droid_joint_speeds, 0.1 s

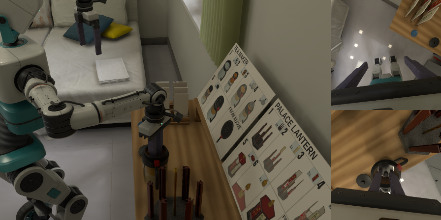R joints 59 107 -61 97 99 -88 -113, 288 -600 122, 0 0 -100, -96 -28 0, 25. L joints 133 2 -95 77 -47 97 -105, 370 -48 341, 0 0 -100, 0 -100 0, 128. Torso joints 336. Base. Camera -274 -1300 926, 54 63 -56, 76 -65 0

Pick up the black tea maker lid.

[0.06, -0.09, 0.47, -0.07, 0.00, -0.53, 0.08, 0.81, 0.00, 0.00, 0.00, 0.00, 0.00, 0.00, 0.00, 0.00, 0.000, 0.000, 0.000, 0.00]
